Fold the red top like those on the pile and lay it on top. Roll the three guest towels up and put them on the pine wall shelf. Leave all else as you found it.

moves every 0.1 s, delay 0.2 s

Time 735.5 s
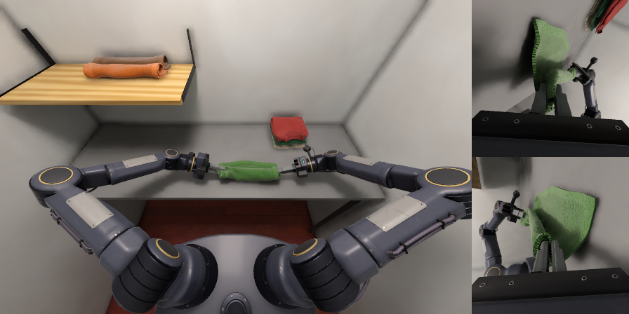C552 R545648346407537501537593506004e618576287 L486648346593537500531423556012e381589298 E500552

R500499499465514501500 L499499500464486499500
R501499499461515501500 L500499499462485500500
R500499499459516500500 L499499499462486500500
R500499499456517500500 L500500499462485500500e510487505
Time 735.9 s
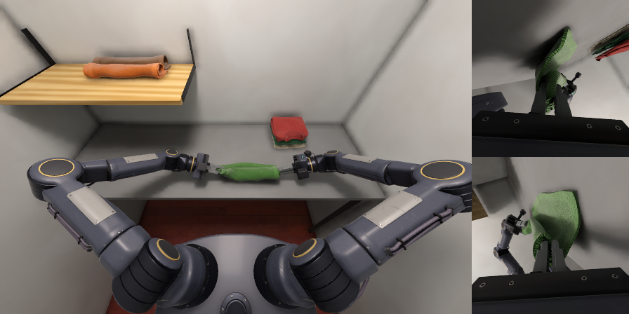C552 R545648346407537500534586463005e614572291 L486648346593536500517456588012e385583300 E500552

R500498499458517501500 L499500499465486500500
R500499499473511501500 L500499499477491500500
R500499499489504500500
L500499499
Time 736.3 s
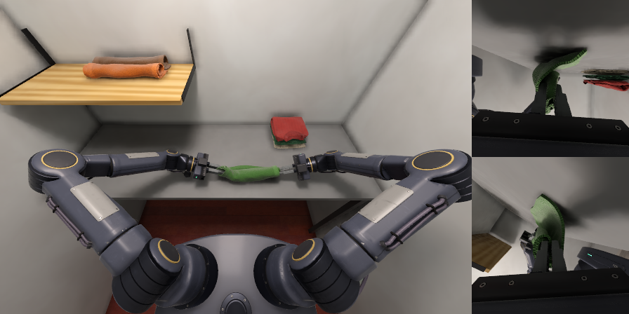C552 R545648346407536501518548414004e610569293 L486648346593536500498507600011e388578302 E500552

hold
hold
R500499499482507500500 L499500499482493500500
R500499499465514500500 L499500499465487501500
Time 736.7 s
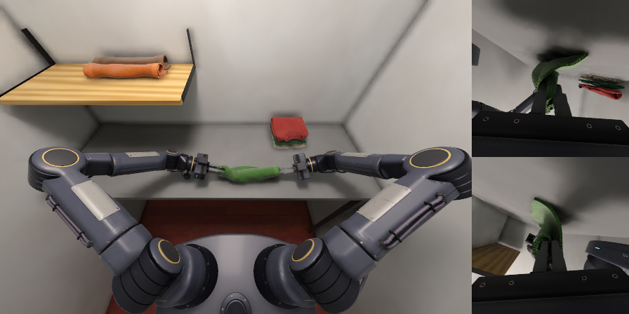C552 R545648346407536500518547413004e610568294 L486648346593536500497508600011e389578302 E500552

R500499499457517500500 L499499499457484501500
R500500499459516500500 L499499499460484501500
R500500499460515500500e492497507 L499500499461485501500e510490504
R500500500463514500500 L499500499464486500500
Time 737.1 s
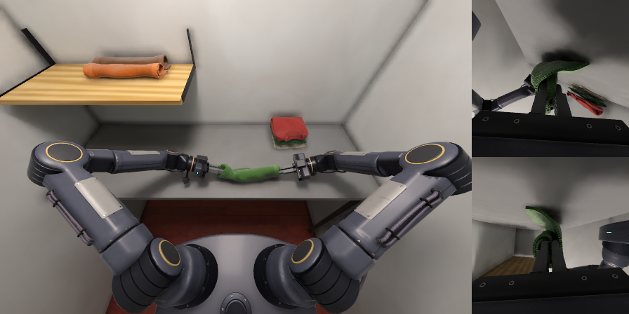C552 R545648346407537500498495400005e605565297 L485648346593536500478556580011e394571304 E500552

R499500499466514500500 L499500499466487500500
R499500499468513499500 L499500499468487501500
R500500499471512499500 L499500499471488501500
R500500500474510499500 L500500499474489501500
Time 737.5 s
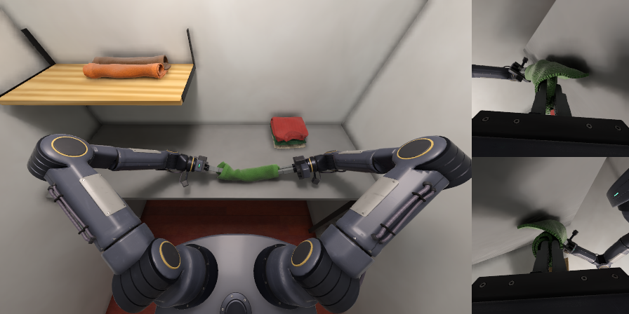C552 R545648346407537500481453414005e602564299 L485648346593536500467584544011e398568305 E500552

R499501500477510499500 L500501499476490502500
R499502500479509497500 L500503499477490503500
R500503499480509495500 L500505499479490505500
R499504500481508494500 L500506499480490506500
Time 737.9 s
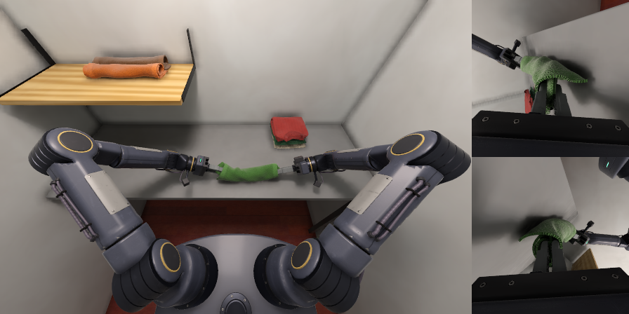C552 R545649346408539500468425442004e599562300 L485649346592539501461592502011e402565306 E500552

R499507500484508493500 L500508500482490508500
R499508500486508491500 L500510500484489509500
R500508499488507490500 L500510500487490511500
R500508500490506490500 L500510500489491510500
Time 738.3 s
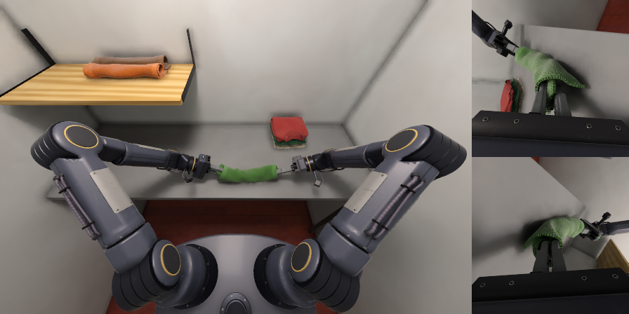C552 R545652346412548500455418466004e595559301 L485652346587549502454584473011e408560307 E500552

R499505500494504494500 L500506500493494507500
L500503500497497503500
R500500499500500499500 L500499499
hold
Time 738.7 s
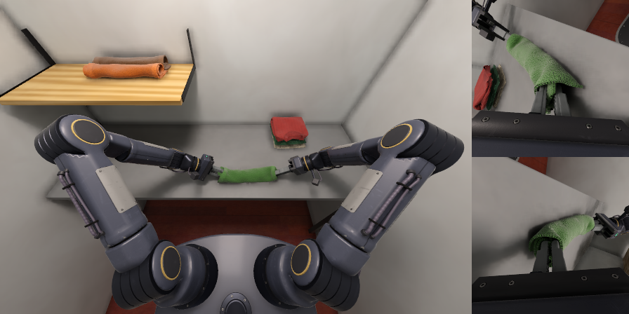C552 R544654346417556500446419477004e591556302 L485655347582557504449576460011e412557307 E500552

R500499499
L500500499501501500500
L499501499503502500511
L499501499504503500500
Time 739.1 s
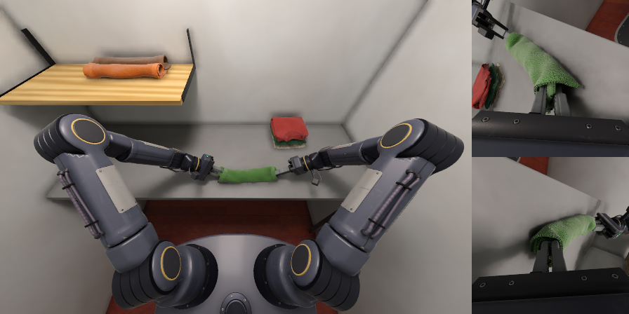C552 R545654346417556500445420476004e591556302 L485655347582557504449576460011e412557307 E500552

L499501499504503500500
L496499499504503501500
L493498499504503501500
L488496499503502500500
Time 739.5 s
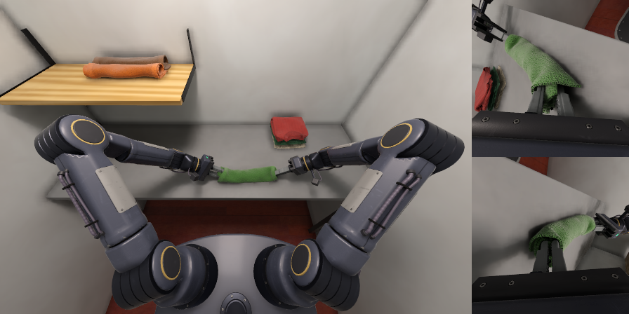C552 R545654346417556500446420476004e591556302 L485656347582557504447578467022e411558307 E500552

L484495499503502500500
L482495499504502500500
L482494498504503500500
L484494498504503500500
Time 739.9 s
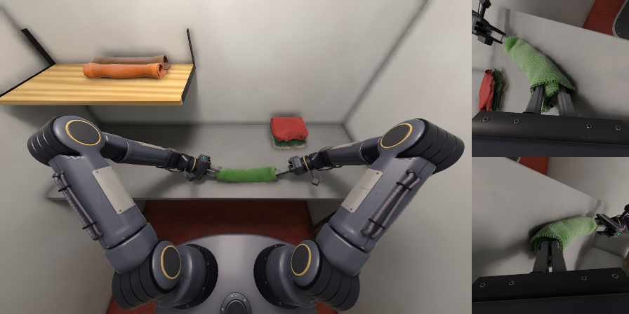C552 R544654346417556500446420476004e591556302 L480654347582557504446579472022e409556304 E500552

L487493498506504501503
L491493498510507501500
L494493498514510500504
L496493498520513500500e489502493
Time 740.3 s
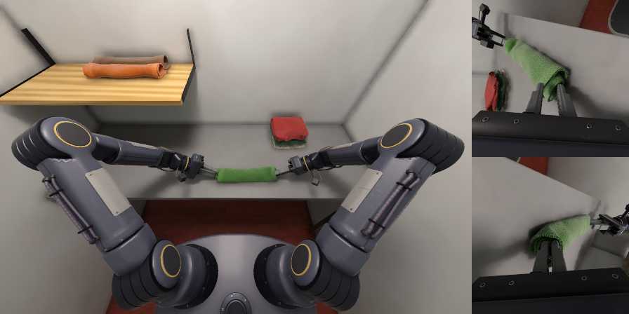C552 R545654346417556500446420476004e591556302 L473651346582558504444581484025e407554301 E500552

L496493498526517501500e488503491
L496492498530520501500e488502491
L498492498532522501500e489503492
L498492498533522501500
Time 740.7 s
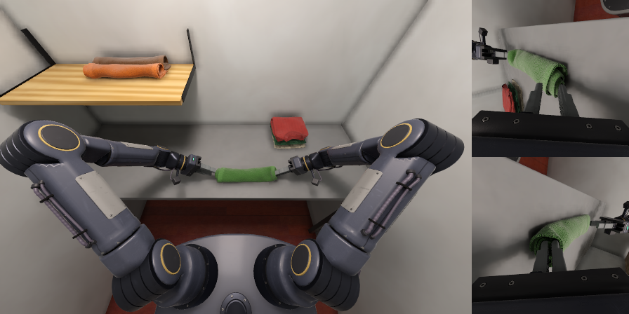C552 R545654346417556500446420476004e591556302 L472649346582557505444579524026e403555297 E500552

L499494498533522501505
L499494498533522502500
L500494498533522502508
L501494498533522503500
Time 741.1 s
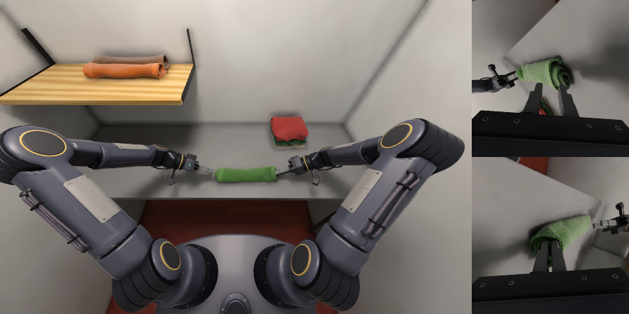C552 R545654346417556500446420476004e591556302 L471646345583556505458555573028e399556294 E500552

L502494498534523503503
L502494498535524503500
L502494498536525503504e489507495
L502494498536526504500e489508495
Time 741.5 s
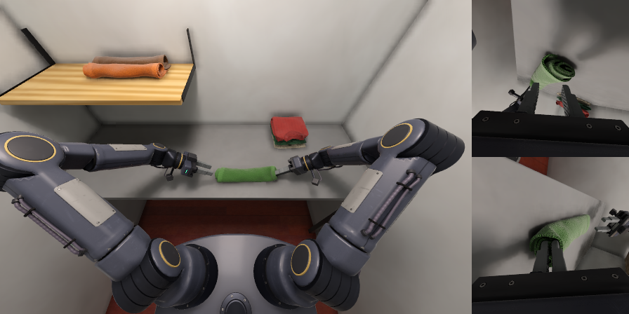C552 R545654346417556500446420476004e591556302 L472644345582557506485511598037e396557291 E500552

L502494498537526504503
L503495498538527505500
L503495498536526505503
L504495498536527505500
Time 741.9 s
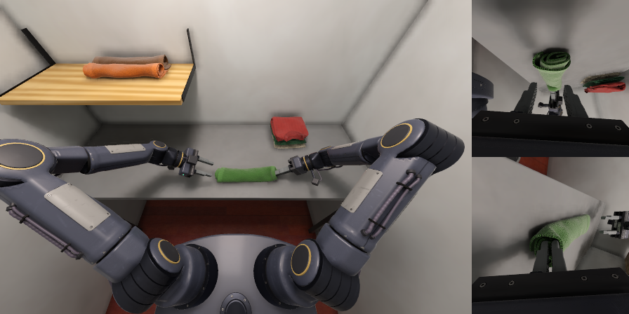C552 R545654346417556500446420476004e591556302 L473642344581558506518467593044e391560289 E500552

L504495498537528505503
L504496498536527505500
L504497498535527505503
L505497498534527506500
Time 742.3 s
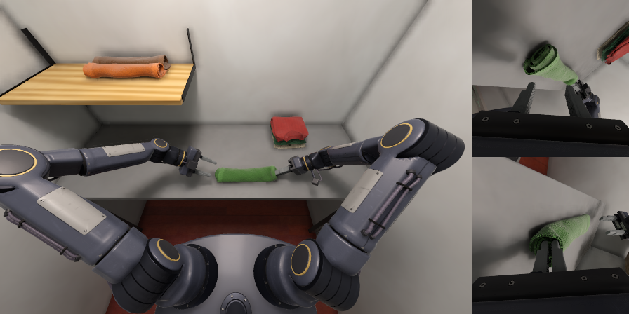C552 R545654346417556500446420476004e591556302 L474640344579561506550430551050e389562287 E500552

L505497498533527506503e493509500
L505498498533527506500
L505499498532526507505
L506499497531526508500
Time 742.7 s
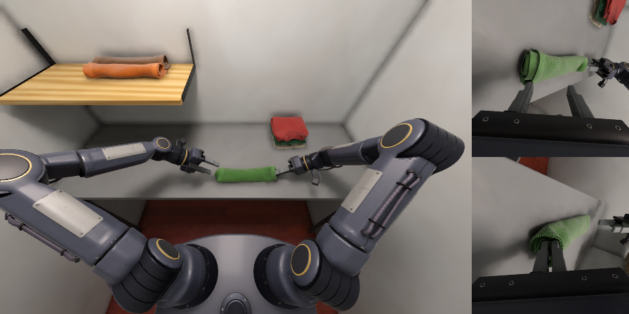C552 R545654346417556500446420476004e591556302 L476639344576565506565425491056e386565287 E500552

L508500496530526510506
L510501496531526514500
L512501496531525517505
L514502495531525520500
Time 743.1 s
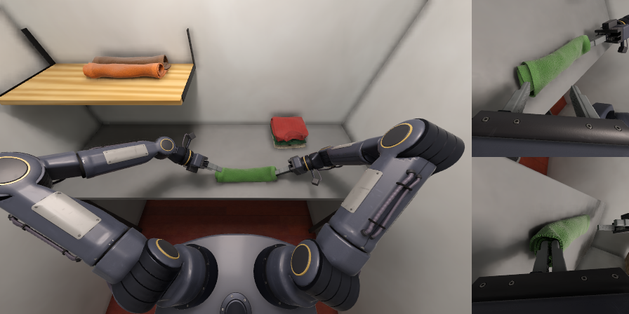C552 R545654346417556500446420476004e592556302 L479640343570571509560448439067e388564288 E500552

L514503495530524523505
L516504495529524525500
L516504495526522526505e553463504
L516504495524522528500e553471506
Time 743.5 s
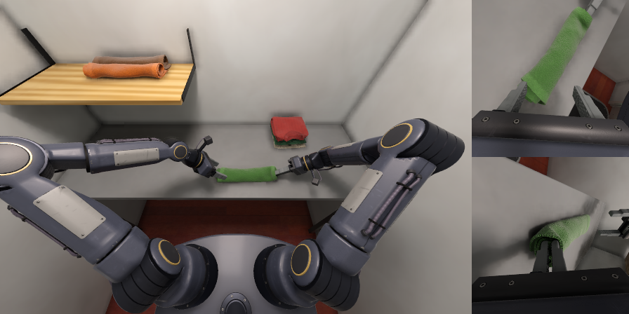C552 R545654346417556500446420476004e591556302 L485641341549584522535504407077e403550290 E500552

L516503495522520529500e551479509
L512502497516514520500
L506500499508506509500
hold
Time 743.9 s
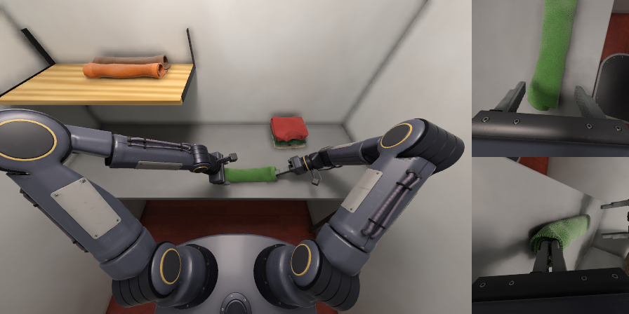C552 R544654346417556500446420476004e591556302 L491643340525589538501539408082e421541292 E500552

L499499499
L500499499500500500503
L499502501
L499506503500500501506
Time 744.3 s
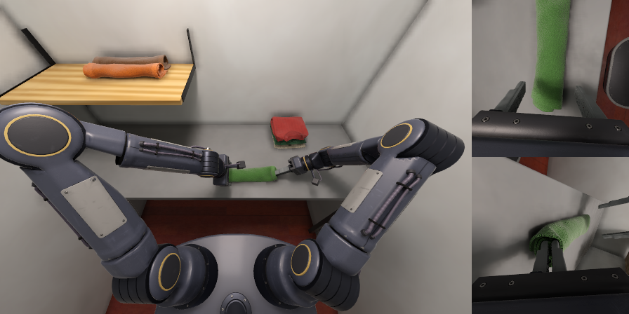C552 R544654346417556500446420476004e591556302 L491643340524589540500541409082e423540293 E500552

L499509505500499502500
L500510505500499502500
L500511506500499503500
L500513507500498503500
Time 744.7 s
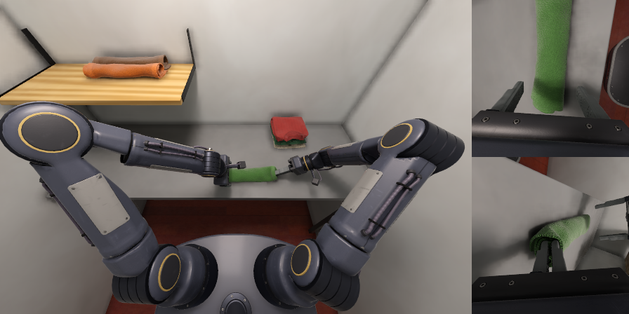C552 R544654346417556500446420476004e591556302 L491646342521589540500541409088e424542296 E500552

L501515507500498503500
L501515506500498503500
L502513505500499503500
L501512504500499503487
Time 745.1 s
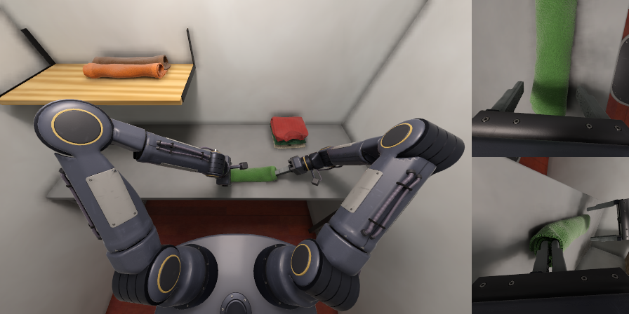C552 R544654346417556500446420476004e591556302 L492653345517590540500540409088e428545303 E500552

L500509503
L500506503501500500474
L500505502
L500505501500500500460
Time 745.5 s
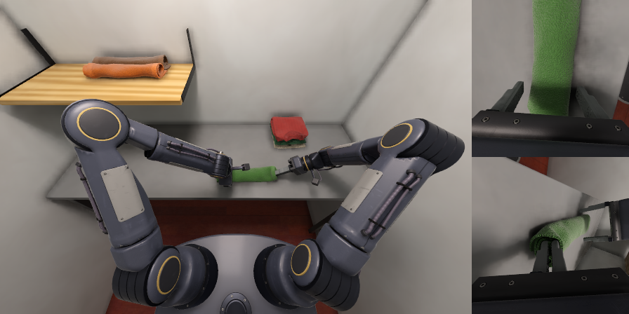C552 R544654346417556500446420476004e591556302 L492657347514590540500541409088e431548307 E500552

L499506501
L499507502500500500460
L499508502
L499506506503500500460
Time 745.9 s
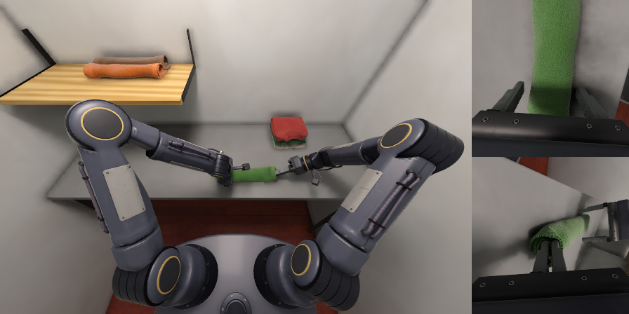C552 R544654347417556500446420476004e591556303 L492658346514592537499537407071e431549308 E500552

L500504505503500499490
L501502503503500499490
L500501501502500499490
L500500500502500500490
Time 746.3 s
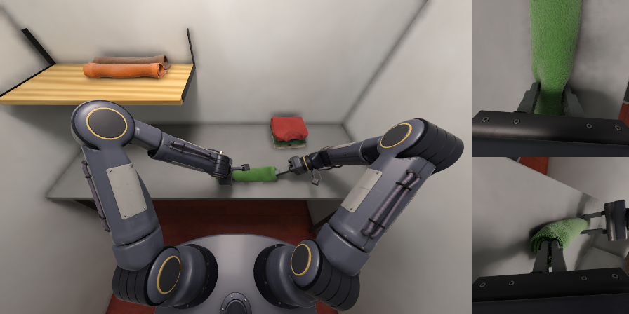C552 R544654347417556500446420476004e591556302 L492659348514591539499540408039e432550309 E500552

L500500500501500500490
L500501499500500500490
L499499499500500500490
L499499499500500500490
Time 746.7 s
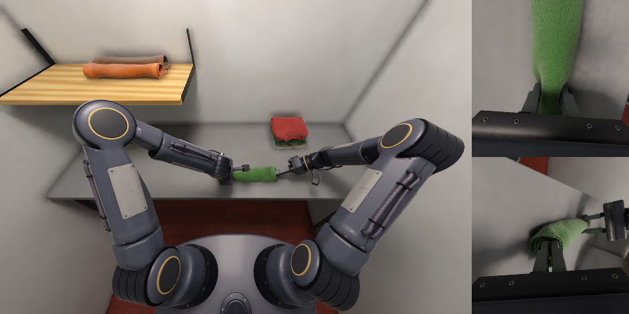C552 R544654346417556500446420476004e591556302 L492659348514591540499540409030e432550309 E500552

L499500499500500500490
L500500499500500499490
hold
L499500498500500500500
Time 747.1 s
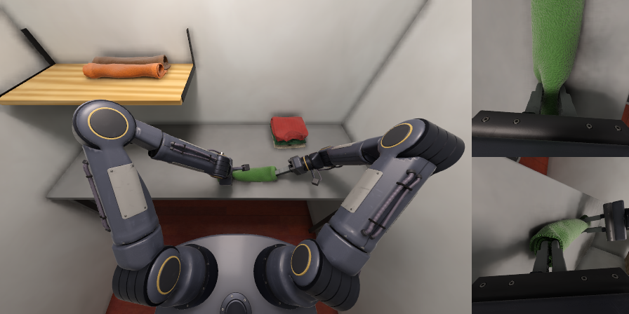C552 R544654346417556500446420476004e591556302 L492659348514590540500541409023e432550309 E500552

L499500498500500500497
hold
hold
hold
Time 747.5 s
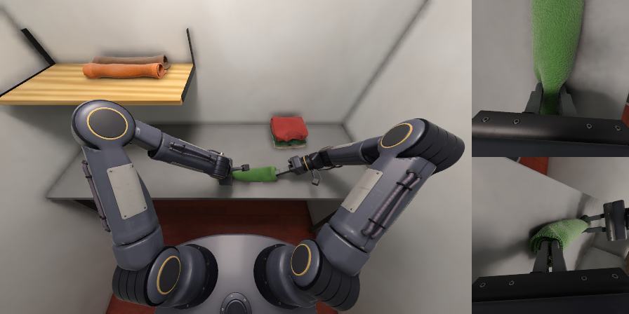C552 R544654346417556500446420476004e591556302 L492659348514590540500541409022e432549309 E500552

hold
hold
R499499499500500500510
R499499499500500500508
hold
R500500499
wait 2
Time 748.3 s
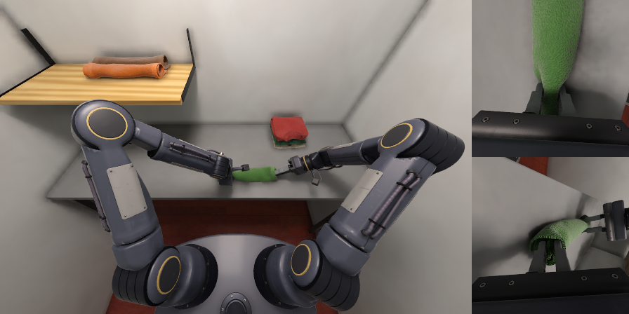C552 R544654346417556500446420476012e591556302 L492659348514590540500541409022e432549309 E500552

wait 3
R499498499
hold
R501498499
R503498499
R507497499501499500500
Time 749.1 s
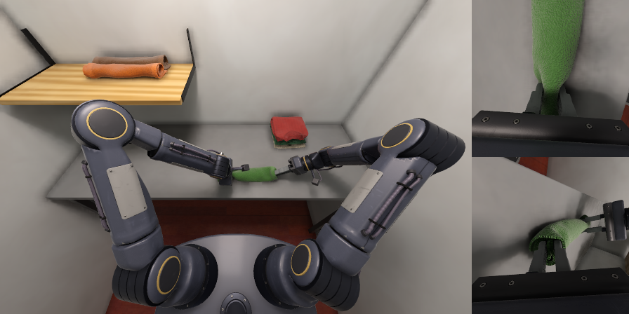C552 R545654346417556500446420476012e591556302 L492659348514590540500541409022e432549309 E500552

R510496499502499500500
R514495499503499500500
R517495498503498500500
R519494498503498500500
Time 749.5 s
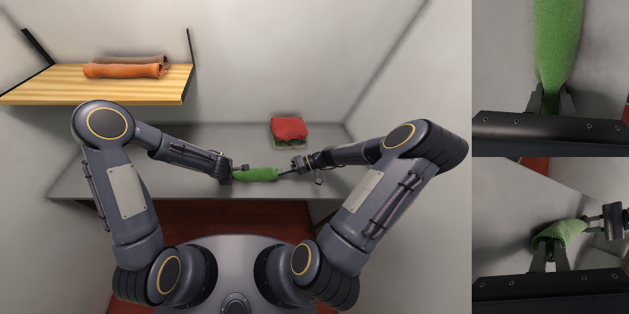C552 R549652346417556500446420473012e592556300 L492659348514590540500541409022e432549309 E500552

R519494498502498500500
R512496499502499500500
R504498499
R499499499
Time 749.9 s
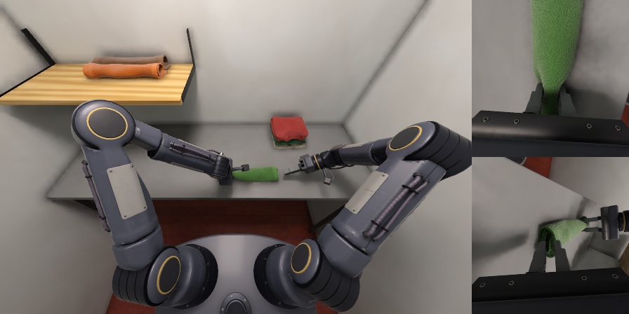C552 R556651346417556500447421469012e594556299 L492659348514590540500541409022e432549309 E500552

R499499499
R499499499500500500504
R500497499506496500500
R501494499515491500508
R502492498521487499500
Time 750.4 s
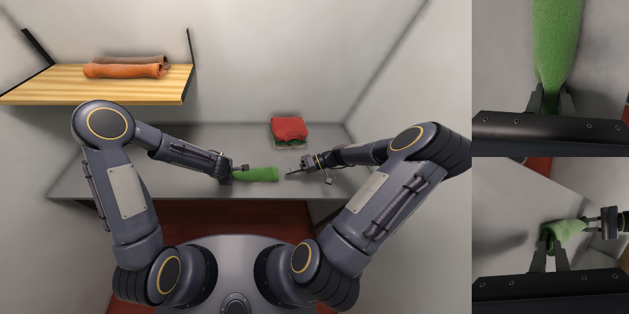C552 R556650346417556500447421468012e594555298 L492659348514590540500541409022e432549309 E500552

R502492497524486499511
R501492498525485500500
R501492498527483500504
R501493498528482499500
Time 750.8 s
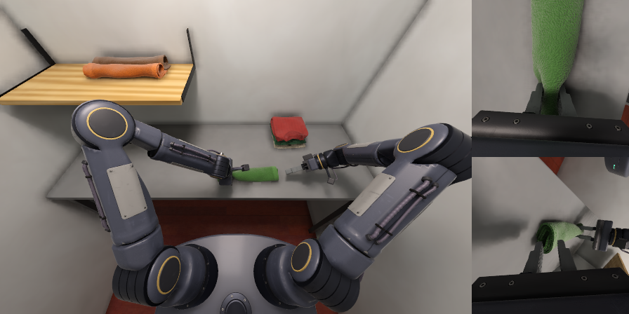C552 R557648345417556502455436438023e596554295 L492659348514590540500541409022e432549309 E500552

R499494498528481498504
R498494498529481498500
R498494498530480498504e508501491
R498494498532478498500
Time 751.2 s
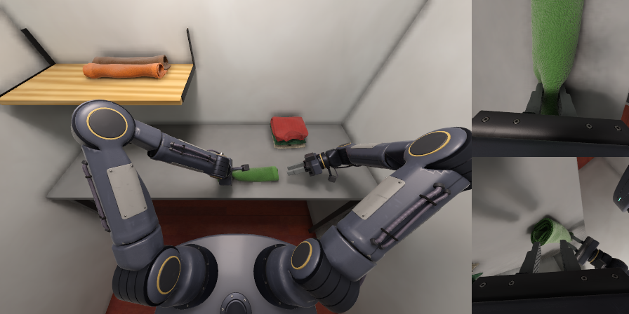C552 R557645345418556503474467409031e598553291 L492659348514590540500541409022e432549309 E500552

R497495498533478498504
R496495498534477498500 L499501499
R496494498534476497503
R496494498534476496500
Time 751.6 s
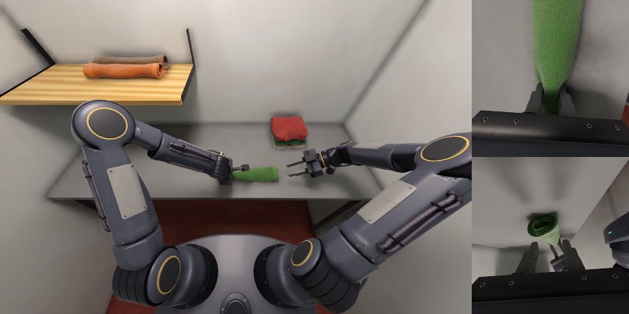C552 R556643344418557504508518402039e601553287 L492659348514590540500541409022e432550309 E500552

R495495498535475496504
R494496498535475496500
R494496499534476496504
R494496498534475495500
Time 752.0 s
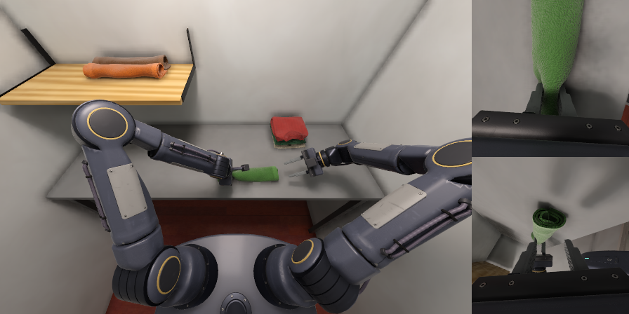C552 R555641344420559504537554425046e602553284 L492659348514590540500541409022e432550309 E500552

R494496498535474495504
R493496498533475495500
R493497498533475494503
R493498498532475494500
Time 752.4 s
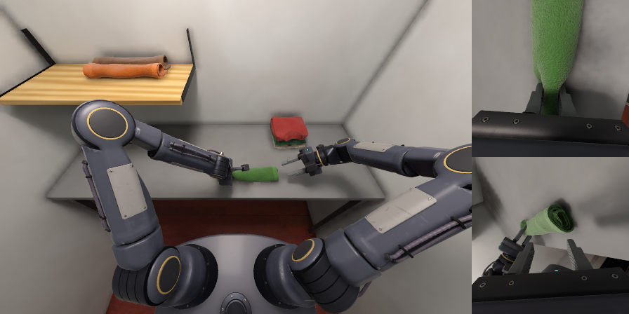C552 R552640344422563506561577482054e604552281 L492659348514590540500541409022e432550309 E500552

R493498499531475494506
R491499498532474491500e504501493
R490500498534473488506
R487501497536471484500
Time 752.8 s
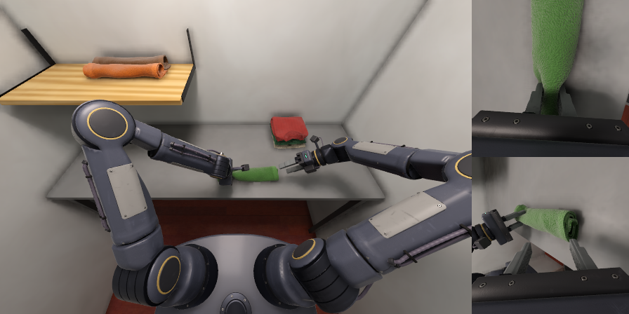C552 R550639343425566507565570531063e605552278 L492659348514590540500541409022e432550309 E500552

R484501498538469479507
R482502498539468474500
R481503498537468471505
R482503498532472471500
